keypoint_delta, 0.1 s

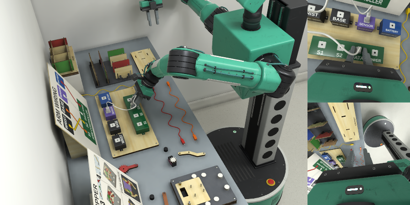R -51 881 1605, 10 96 -27, 95 -1 31, 29. L -160 1083 1201, -58 79 -19, -30 0 95, 25. Base. Camera 1143, -4 67 74, 100 6 0

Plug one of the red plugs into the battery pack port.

R500501498501499499501499499 L502499501 B500500500
